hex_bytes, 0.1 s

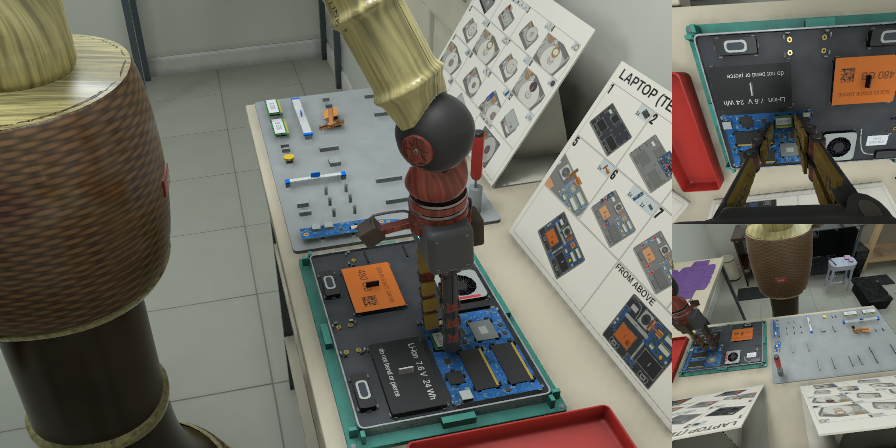R 108 639 706, 8 100 3, -18 -2 98, 34. Camera 1539, -3 56 83, 100 5 0

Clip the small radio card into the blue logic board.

81E80780280F8517DEE90
